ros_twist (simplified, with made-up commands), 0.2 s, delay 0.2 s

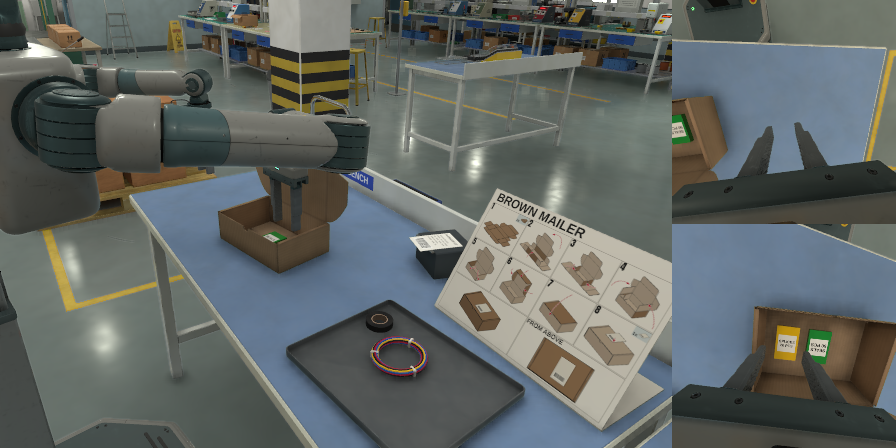R 579 -73 104, 1 0 -100, -1 100 0, 67. L 571 330 142, 0 -1 -100, -3 100 -1, 40. Base. Camera -145 -1063 684, 61 67 -43, 74 -67 1

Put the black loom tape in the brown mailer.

right_twist: {linear: {x: -0.022, y: -0.244, z: -0.008}, angular: {x: 0.01, y: -0.04, z: -0.81}}
right_gripper: {position: 0.064}
left_twist: {linear: {x: 0.000, y: -0.002, z: 0.001}, angular: {x: 0.00, y: 0.00, z: 0.00}}
left_gripper: {position: 0.040}
cmd_vel: {linear: {x: 0.000, y: 0.000}, angular: {z: 0.00}}
